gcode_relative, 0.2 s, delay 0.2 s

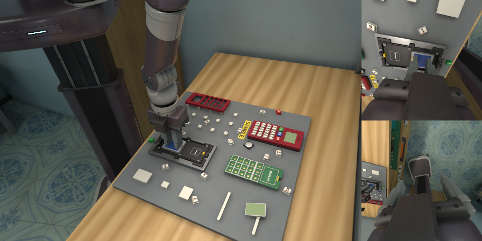R 340 -79 287, 0 0 -100, 0 -100 0, 94. L 215 337 43, 0 0 -100, -47 -88 0, 22. Base. Camera 716 427 572, -74 -9 -67, -1 99 -12

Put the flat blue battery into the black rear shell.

T1 G91 G1 X1.4 Y1.5 Z-0.4
T2 G91 G1 X1.0 Y1.1 Z-0.7 A0.0 B0.0 C0.0 S22.2
